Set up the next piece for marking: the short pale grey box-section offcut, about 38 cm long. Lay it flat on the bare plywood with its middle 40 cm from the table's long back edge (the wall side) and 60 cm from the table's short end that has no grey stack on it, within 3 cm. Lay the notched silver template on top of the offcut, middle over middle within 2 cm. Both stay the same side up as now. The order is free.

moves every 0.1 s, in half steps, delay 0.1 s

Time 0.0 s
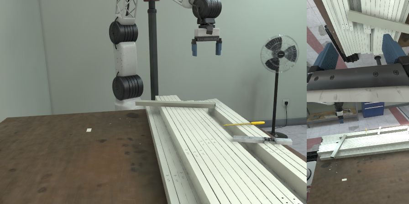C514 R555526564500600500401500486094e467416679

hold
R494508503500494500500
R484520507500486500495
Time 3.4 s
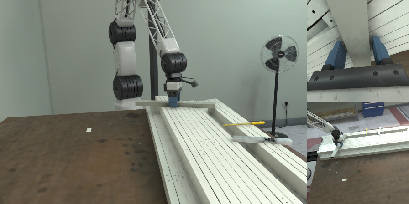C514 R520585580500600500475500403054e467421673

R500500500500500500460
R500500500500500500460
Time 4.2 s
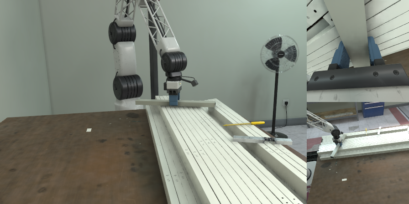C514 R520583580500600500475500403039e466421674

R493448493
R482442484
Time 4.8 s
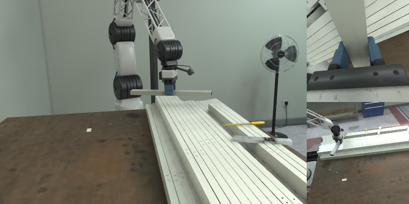C514 R514570575500600500475500403039e461418682

hold
hold
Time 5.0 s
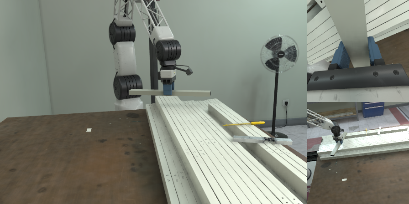C514 R514570574500600500475500403039e461418681

R497500497
R479502482
R456506462
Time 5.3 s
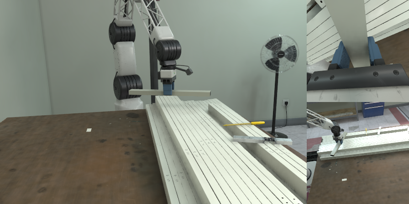C514 R513570574500600500475500403039e461418681

R435508443
R421510432
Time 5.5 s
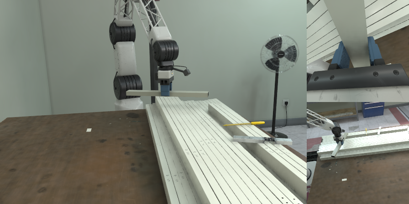C514 R509570570500600500475500403039e461419679

R414512425
R413512423
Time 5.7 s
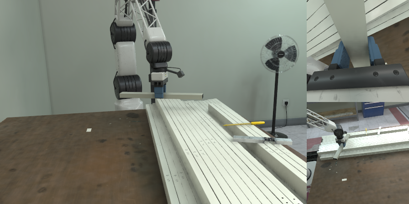C514 R501571563501600500475500403039e461419675

R410510423
R410510423
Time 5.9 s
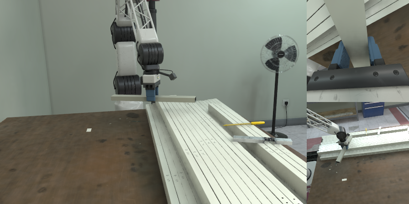C514 R493573555501600500475501403039e461420669

R410512423
R410512423
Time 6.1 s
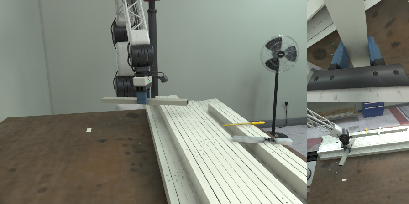C514 R483574547501600500475501403039e460421663

R410512423
R411510422
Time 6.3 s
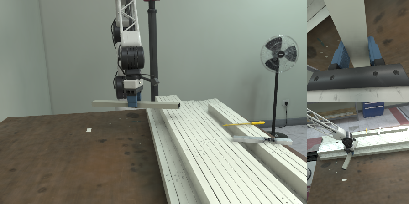C514 R474575539501600500474501403039e458423657

R411512422
R411512422
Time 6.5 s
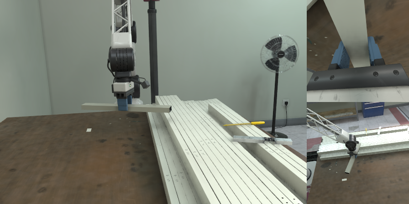C514 R465576531501600500474501403039e456425650

R411512422
R411512422
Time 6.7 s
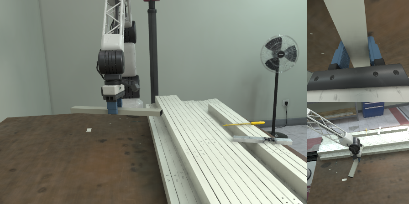C514 R456577523501600500475501403039e454427643

R410512423
R411512422
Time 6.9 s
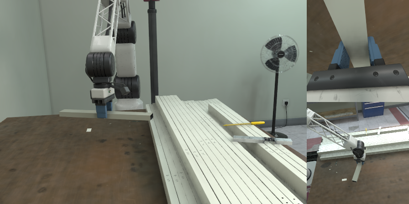C514 R446578515501600500475501403039e451429636

R413516423
R413522423
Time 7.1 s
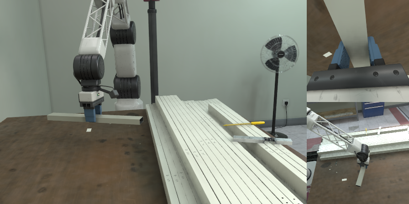C514 R437580507501600500475501403039e447432629

R417536427
R425550433
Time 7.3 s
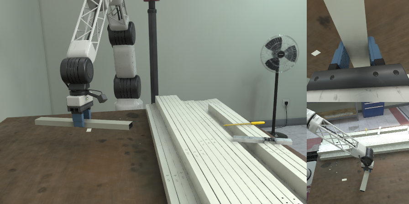C514 R428582499501600500474501403039e444436621

R441570449
R461580463
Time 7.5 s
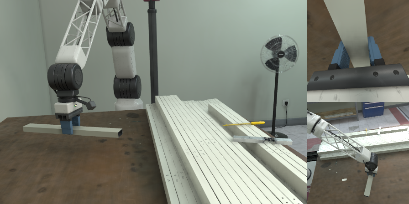C514 R420587492501600500474501403039e440441613

R479576479
R494560491
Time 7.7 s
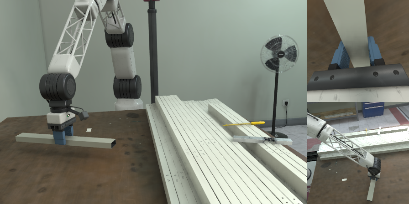C514 R416595488501600500474501403039e437446606

R500540497
R500522500
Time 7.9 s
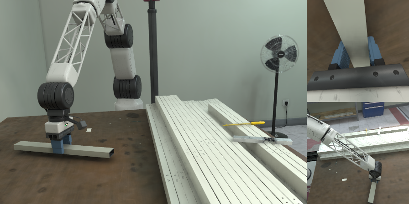C514 R415602486500600500474500403039e436449602

R500508500
hold
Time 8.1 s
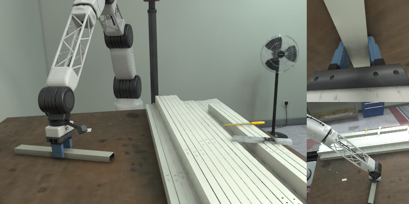C514 R414605486500600500474500403039e436450601

hold
hold
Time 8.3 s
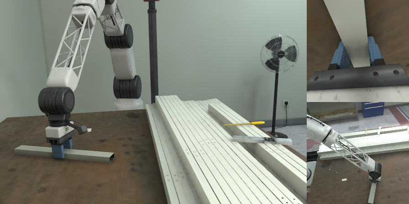C514 R415605486500600500475500403039e436450601

R500500500500500500517
hold
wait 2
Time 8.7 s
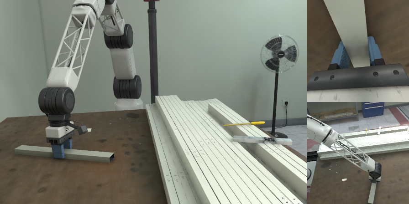C514 R415605487500600500475500403039e436450601

hold
hold
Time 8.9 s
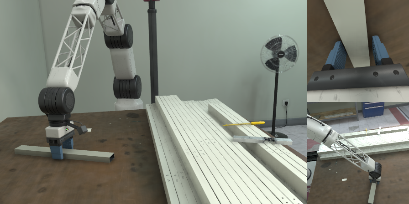C514 R415605486500600500475500403056e436450601

R500488500
R500466500
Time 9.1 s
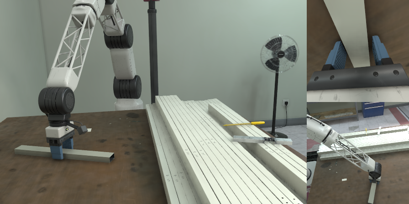C514 R415605487500600500475500403056e436450601

R507440499
R520420497
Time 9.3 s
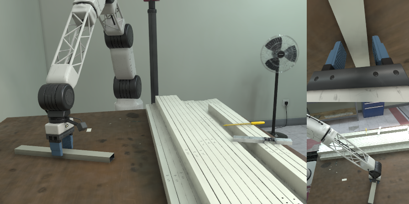C514 R415600486500600500475500403056e436449602

R541416493
R567424488
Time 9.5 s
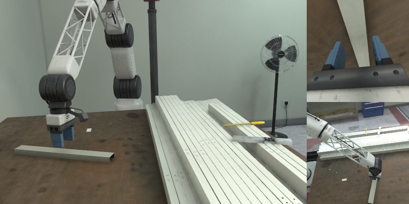C514 R417591486500600500475500403056e437445606

R588442483
R602458481
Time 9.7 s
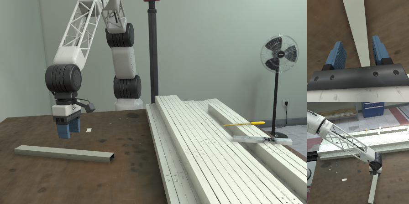C514 R423586485500600500474500403056e441443610

R608478481
R612488479
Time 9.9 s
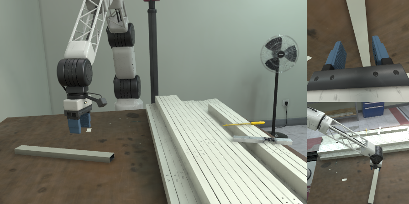C514 R436580483500600500474500403056e445441611

R613494481
R613494481
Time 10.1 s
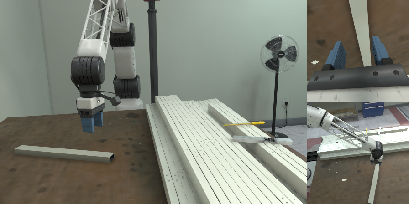C514 R448579481500600500474500403056e450441610

R613494478
R613494478
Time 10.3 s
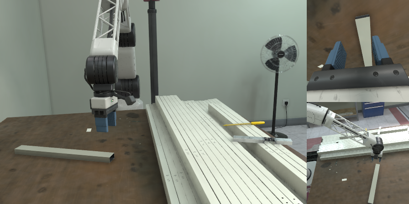C514 R460579479500600500474500403056e455442609

R612496479
R612494479
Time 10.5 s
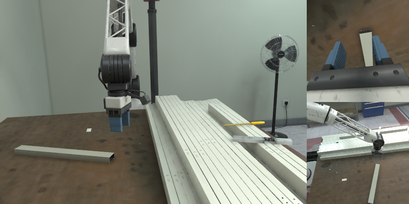C514 R471578477500600500475500403056e459443608

R612496479
R613494481
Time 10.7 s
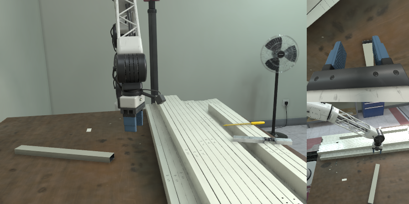C514 R483578475500600500474500403056e464444606

R613494481
R613496481
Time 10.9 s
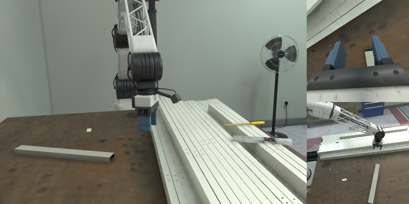C514 R495577473500600500474500403056e469445605

R613496478
R612494479
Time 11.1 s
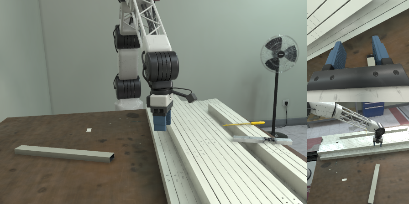C514 R507576471500600500474500403056e474447603

R612496479
R613494478
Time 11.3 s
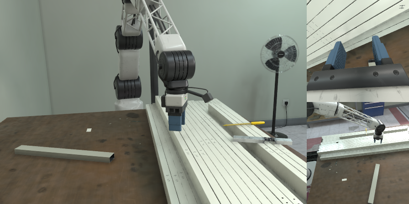C514 R519576469500600500474500403056e480449601

R612496479
R612492479
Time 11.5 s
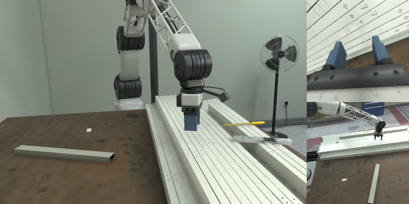C514 R530575467500600500474500403056e485452598

R613496481
R613496481
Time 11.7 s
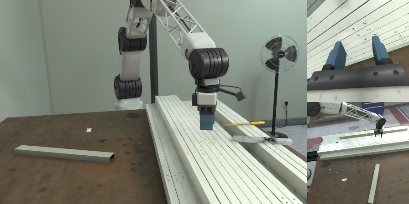C514 R542574465500600500475500403056e491455596

R612498479
R613500478
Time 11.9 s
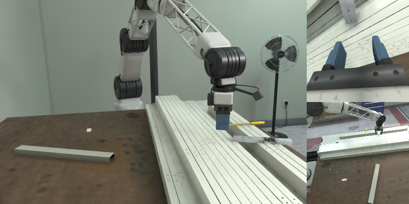C514 R554574463500600500474500403056e496458594

R606504479
R593510483
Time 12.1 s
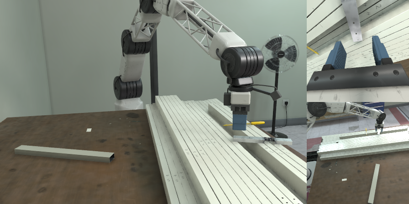C514 R566574461500600500474500403056e502462591

R574514489
R551520489
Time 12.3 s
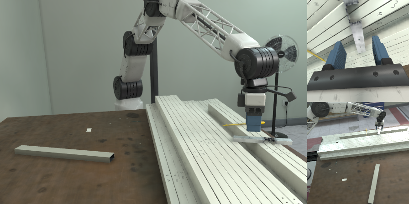C514 R575575459500600500474500403056e508467589

R530518493
R513510499
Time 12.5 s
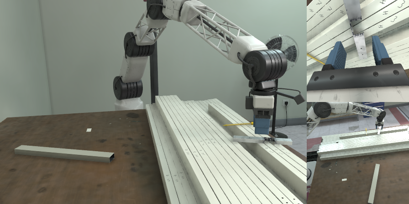C514 R580577458500600500475500403056e511470587

hold
hold
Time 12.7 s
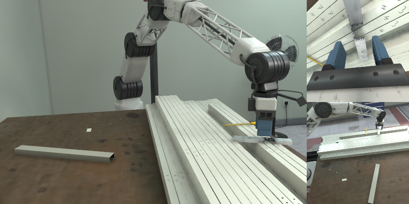C514 R581578458500600500475500403056e512471586

hold
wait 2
R499500499
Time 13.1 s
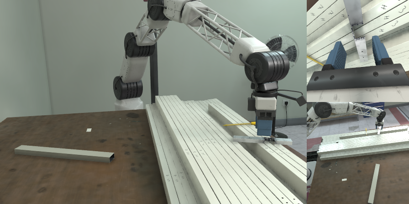C514 R581578458500600500475500403056e512471587

hold
hold
hold
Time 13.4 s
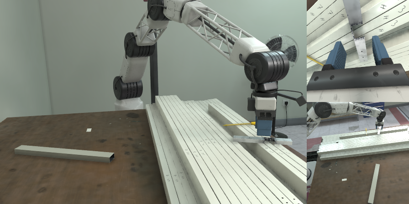C514 R580578458500600500475500403056e512471587

R499520499
R494538497500500500482e504506487
R494540497
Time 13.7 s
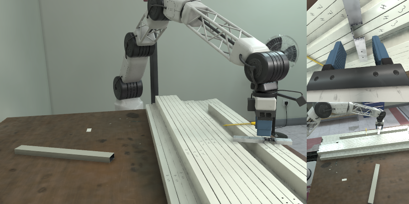C514 R580579458500600500475500403056e512471586

R497522497
R500510500
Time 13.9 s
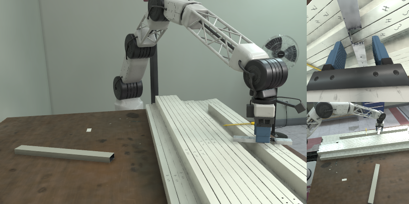C514 R580584458500600500475500403056e512472585

hold
hold
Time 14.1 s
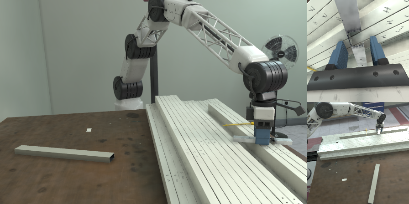C514 R579585458500600500475500403041e513472584

R500500500500500500462
hold
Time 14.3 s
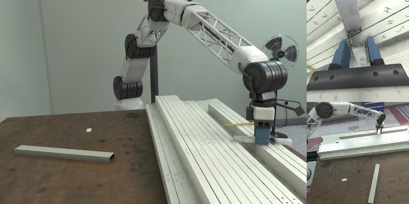C514 R580585458500600500474500403038e513472584

hold
hold
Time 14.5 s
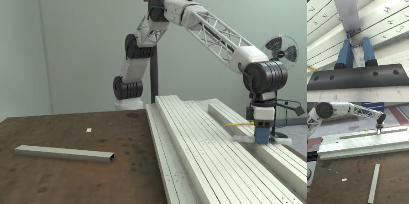C514 R580585458500600500475500403023e513472584

R500498500
R500490500
R500480500
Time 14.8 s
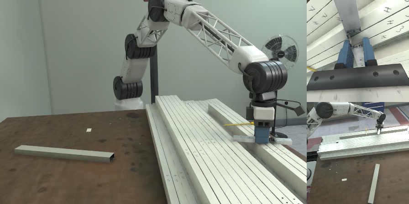C514 R579585458500600500475500403023e512472584

R500466500
R497454500
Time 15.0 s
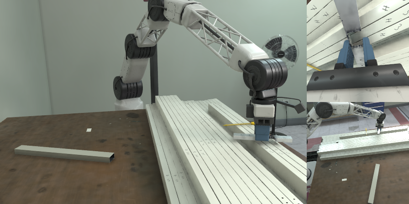C514 R579582458500600500475500403023e512472585

R484444501
R470446504
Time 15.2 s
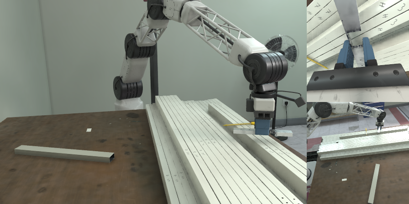C514 R579577458500600500475500403023e512470586

R462462507
R460478508
